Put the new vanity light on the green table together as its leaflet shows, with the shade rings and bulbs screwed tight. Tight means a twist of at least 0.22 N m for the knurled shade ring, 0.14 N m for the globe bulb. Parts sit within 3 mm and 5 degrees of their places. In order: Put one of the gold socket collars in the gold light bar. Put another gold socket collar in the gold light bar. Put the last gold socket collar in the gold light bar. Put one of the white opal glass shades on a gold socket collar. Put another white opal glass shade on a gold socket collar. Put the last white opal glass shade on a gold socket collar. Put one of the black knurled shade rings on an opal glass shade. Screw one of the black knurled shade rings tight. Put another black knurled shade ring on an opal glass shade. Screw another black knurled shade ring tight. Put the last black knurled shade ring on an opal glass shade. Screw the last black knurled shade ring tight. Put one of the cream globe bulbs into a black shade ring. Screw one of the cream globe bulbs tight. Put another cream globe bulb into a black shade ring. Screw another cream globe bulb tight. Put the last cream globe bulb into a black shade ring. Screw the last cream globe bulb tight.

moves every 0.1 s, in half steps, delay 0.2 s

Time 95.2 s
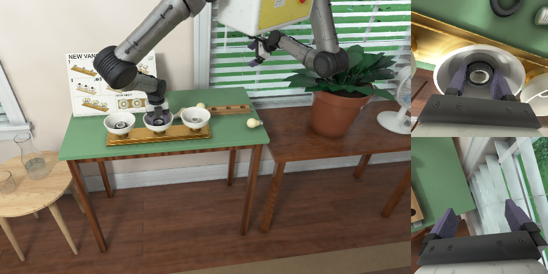C540 R561668618440567544504447585094e625631525 L452706522500600499600500506049e433608463

hold
L502500499500494500500
L500500500502454499500
L502500499503412500500
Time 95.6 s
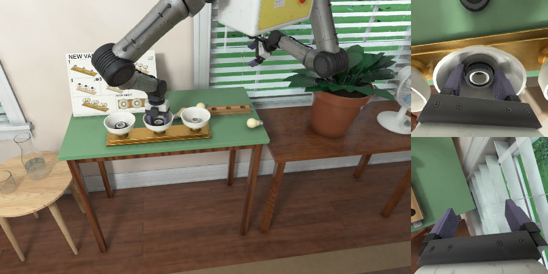C540 R561668618440567544504447585094e625631525 L452707522500600499599500484058e433608463

L502500499503390500500
L502498499500386500500
L498498501500386500500
L498500501500384500500
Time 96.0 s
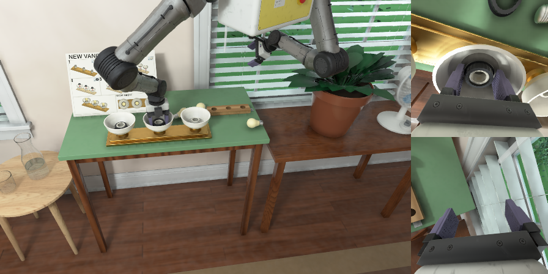C540 R561668618440567544504447585094e625631525 L452707522500600501590500544058e437611459

L500502500500386500500e537524476
L502500499500386500500
L502500499500386500500
L500500500500386500500
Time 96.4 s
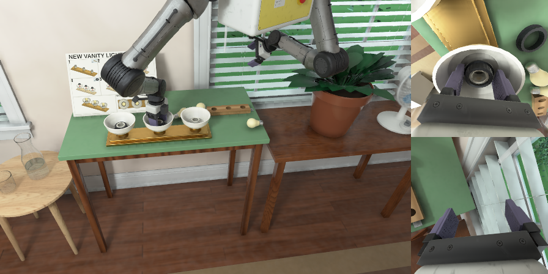C540 R561668618440567544504447585094e625631525 L452706522500600500528500596058e444615454

L500502500500386500500
L500500500500386500500
L500500500500384500500e560532485
L501500502500384500500
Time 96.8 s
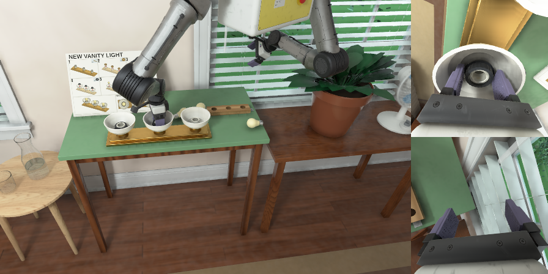C540 R561668618440567544504447585094e625631525 L452706522500600500448500585058e453620450

L501502502500386500500
L500500500500386500500
L500500500500386500500
L500500500500386500500e586538508
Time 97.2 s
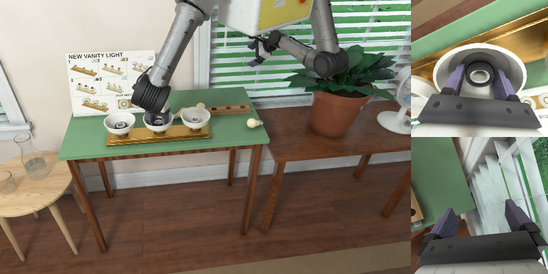C540 R561668618440567544504447585094e625631525 L452706522500600500402500519058e467628448

L500502500500386500500
L500502500500386500500
L500500500500386500500
L501500502500386500500
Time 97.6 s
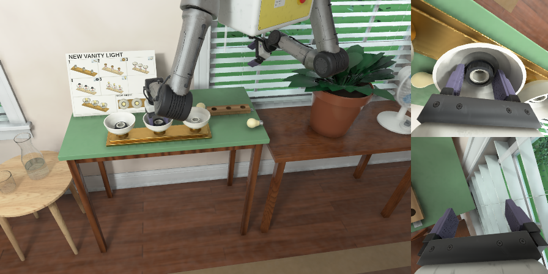C540 R561668618440567544504447585094e625631525 L452706522500600501420501440058e485635451

L501500502500386500500
L501500502500388500500
L500500500500388500500
L498500501500386500500
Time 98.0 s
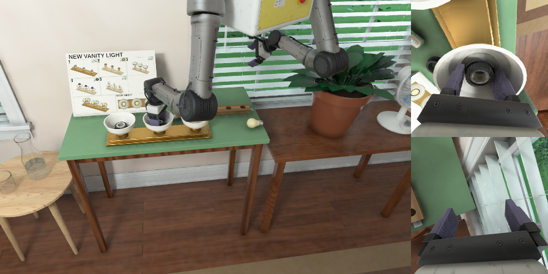C540 R561668618440567544504447585094e625631525 L452706522500600501490501401058e504642461

L500500503500386500500
L500500503500386500500
L498500501497386500500
L498500501497386500500e544502587
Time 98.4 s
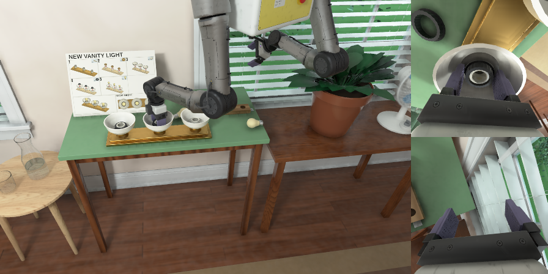C540 R561668618440567544504447585094e625631525 L452707522500600501566501425058e520645478

L500500503500386500500e522500546
L498498501500394500485e509500516
L497498500498432501500
Le501500504
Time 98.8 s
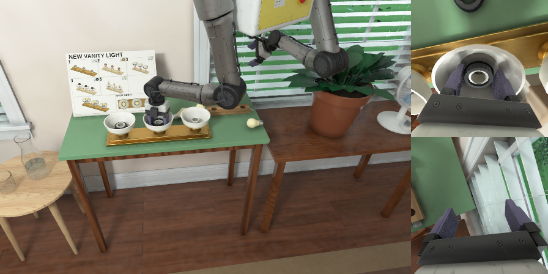C540 R561668618440567544504447585094e625631525 L452707522501600501600499498058e526645489

hold
hold
L502500499500500500500
hold
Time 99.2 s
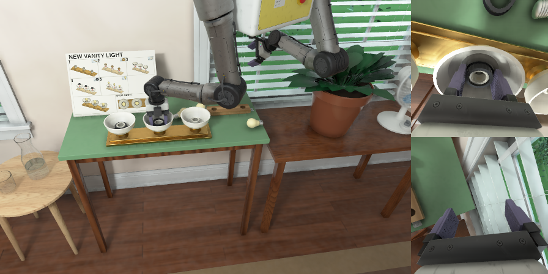C540 R561668618440567544504447585094e625631525 L452706522500600500598500518049e526645490

hold
L500500497500546500490
L500500497500594500500e461500420
L499500498500616500500
L499500498500616500500
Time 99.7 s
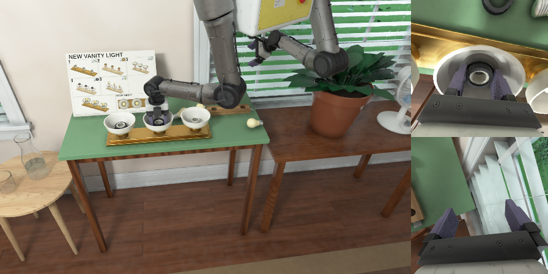C540 R561668618440567544504447585094e625631525 L452706522500600500600500497049e522645483

L499500498501616502500e427488410
L499500498501618502500
L497500500501618502500
L497500500501618502500
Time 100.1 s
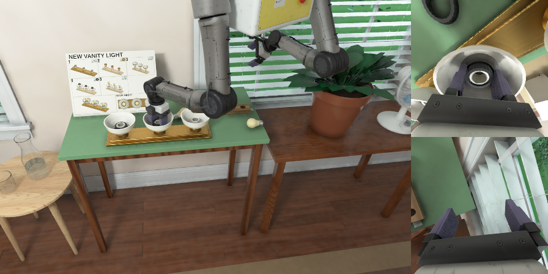C540 R561668618440567544504447585094e625631525 L452707522500600500565500424049e508643465

L498500501501618502500
L498500501501618502500
L497500502501616502500
L497500502501616502500
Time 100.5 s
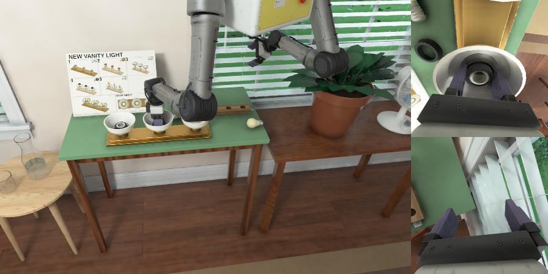C540 R561668618440567544504447585094e625631525 L452707522500600500487500401049e490637453

L498500504501618502500
L498500504501618502500
L498500504501618502500
L498500504501618502500
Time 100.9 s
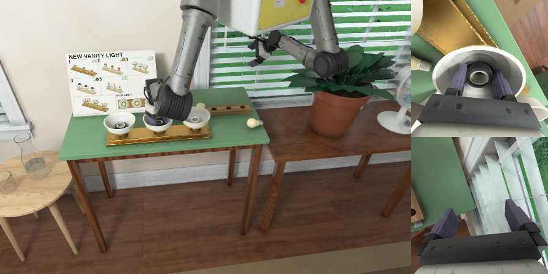C540 R561668618440567544504447585094e625631525 L452707522500600500418500443049e471630449

L501500504501618502500
L501500504501616502500
L501500504501616502500
L501500504501616502500
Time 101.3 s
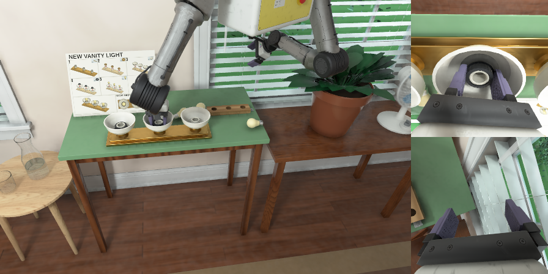C540 R560668618440567544504447585094e625631525 L452707522500600500403500524049e455622450

L502500503501616502500
L502500503501616502500
L502500503501616502500
L504500502500616500500
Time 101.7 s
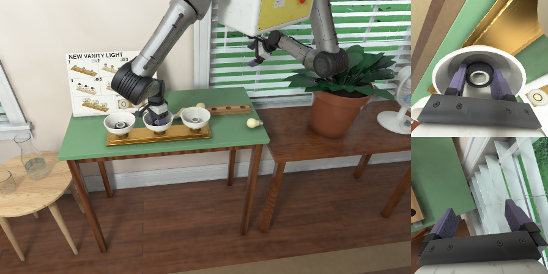C540 R560668618440567544504447585094e625631525 L452707522500600500452500588049e445616454

L504500502502616499500
L504500502502616499500
L503500500500616500500
L503500500500616500500
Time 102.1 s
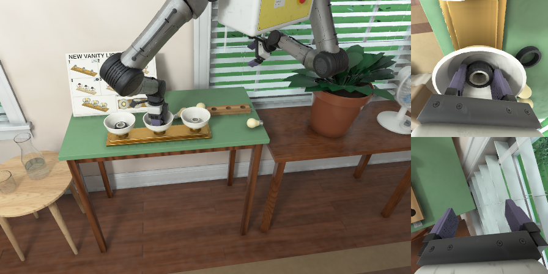C540 R560668618440567544504447585094e625631525 L451707522500600500534500594049e437612459

L503500500500614500500
L502500499500614500500
L502502499500616500500
L502500499500610500510
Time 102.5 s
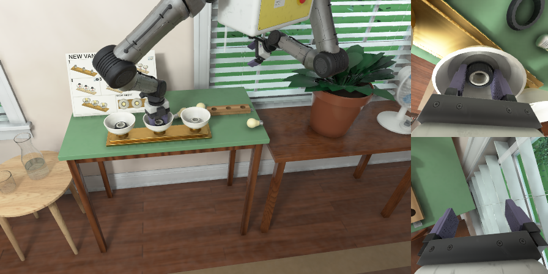C540 R561668618440567544504447585094e625631525 L452707522500600500592500539049e432608463

L502500499500570500508
hold
hold
hold
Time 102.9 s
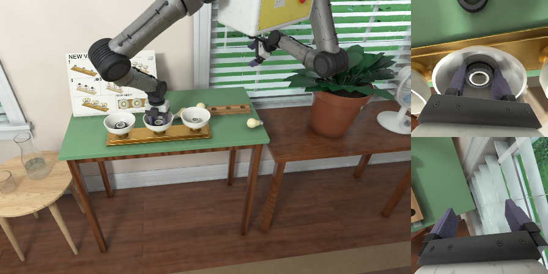C540 R561668618440567544504447585094e625631525 L452707522500600500597500477049e429606466

hold
L498500501500492500500e507504493
L500500500500454500500
L502502499500412500500
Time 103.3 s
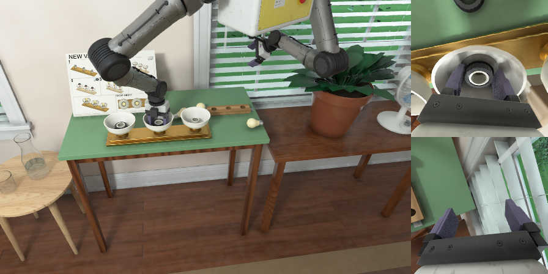C540 R561668618440567544504447585094e625631525 L452707522500600500597500478057e430606466

L500502500500390500500
L498500501500386500500
L500498500500386500500
L500500500500386500500
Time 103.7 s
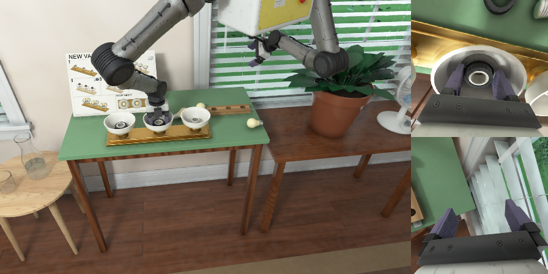C540 R561668618440567544504447585094e625631525 L452707522500600500592500539057e434609462

L500500500500384500500
L500500500500384500500
L500500500500386500500
L500500500500386500500
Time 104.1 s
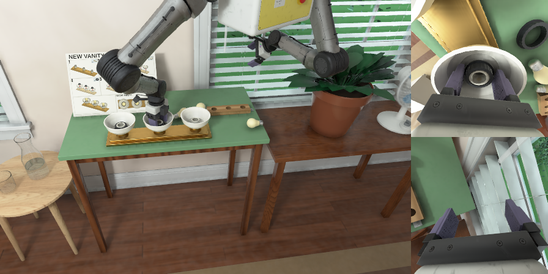C540 R561668618440567544504447585094e625631525 L452707522500600500533500594057e439613457

L500500500500386500500e541526478
L500500500500386500500
L502502499500386500500
L500500500500386500500
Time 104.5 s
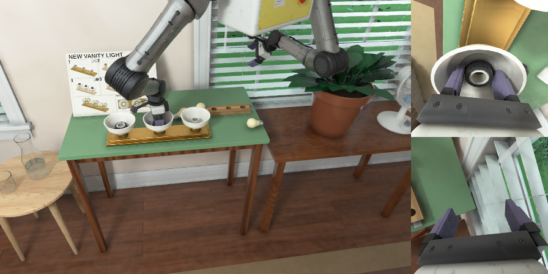C540 R561668618440567544504447585094e625631525 L452707522500600500453500588057e447618453

L500500500500384500500
L500500500500386500500
L500502500500386500500
L500500500500386500500e574538494
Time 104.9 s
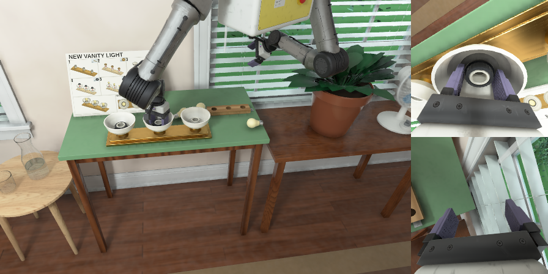C540 R561668618440567544504447585094e625631525 L452707522500600501403500525057e458623450

L500500500500386500500
L501500502500386500500
L501500502500386500500
L500500500500384500500
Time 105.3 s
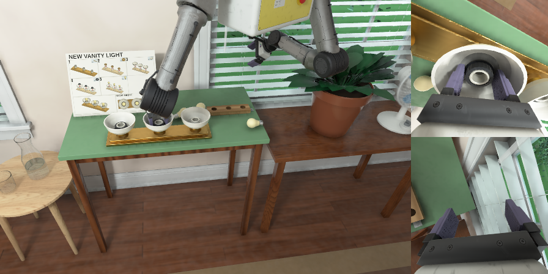C540 R561668618440567544504447585094e625631525 L452707522500600501416501446057e474631449

L500502500500386500500
L500502500500386500500
L501500502500386500500
L501500502500386500500
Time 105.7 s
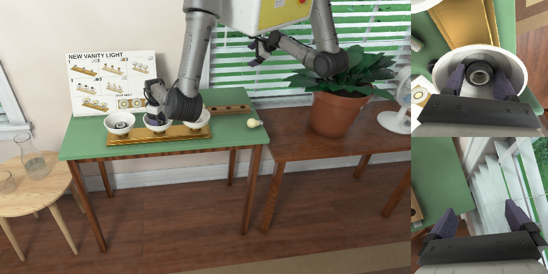C540 R561668618440567544504447585094e625631525 L452707522500600501484501401057e492638454

L500500503500386500500
L498500501500386500500
L498500501500386500500e571516577
L500500503500386500500
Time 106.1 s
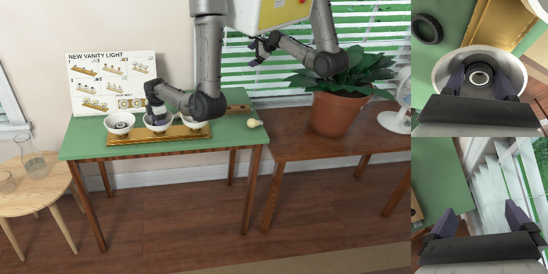C540 R561668618440567544504447585094e625631525 L452707522500600501562501421057e511644468

L500500503500386500500
L500498503499394498486e548502586
L500498500497432500500
L497500500498474501500
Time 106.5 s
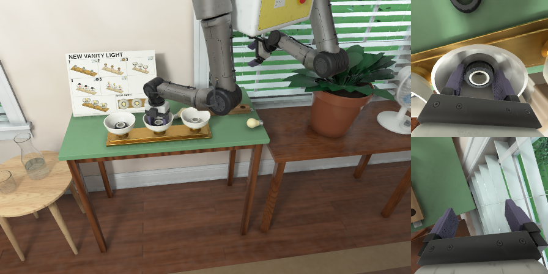C540 R561668618440567544504447585094e625631525 L452707522500600501600500492057e523645485

hold
hold
L500498503
hold
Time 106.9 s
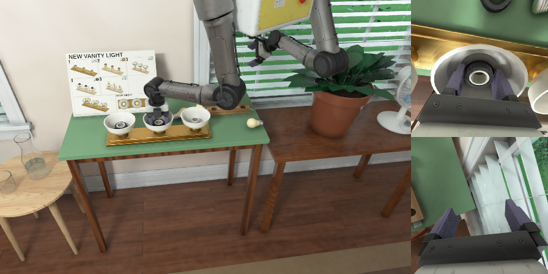C540 R561668618440567544504447585094e625631525 L452707522500600500599500513050e525645488

hold
L500498503500548500490
L500498503501598502500
L500498503501622502500e438494402
L501498504501622502500
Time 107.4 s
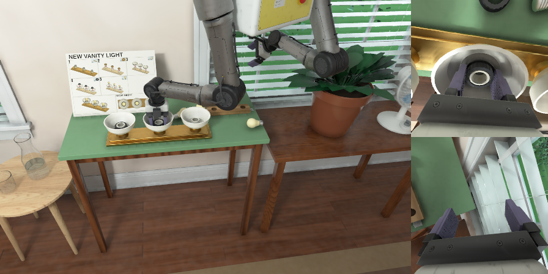C540 R561668618440567544504447585094e625631525 L452708522500600500600500491049e521645481

L501498504501622502500
L501498504501620502500e416480419
L502498503501620502500
L502498503501622502500
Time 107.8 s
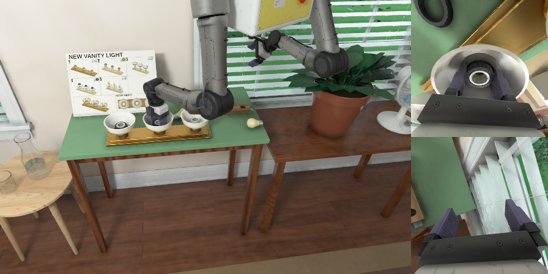C540 R561668618440567544504448585094e625631525 L452708522500600500556500417049e504642463

L502498503501622502500
L502498503500620500500
L503498500500620500500
L503498500500620500500
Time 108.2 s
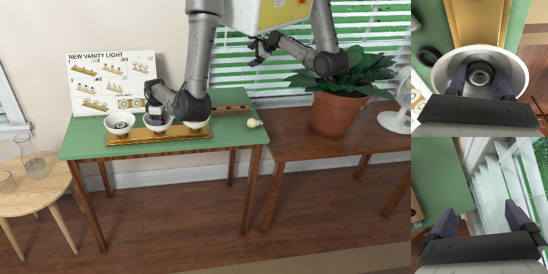C540 R560668618440567544504447585094e625631525 L452708522499600500472500404049e485636452

L503498500500620500500
L503498500500620500500
L503498500500622500500
L502498499500622500500
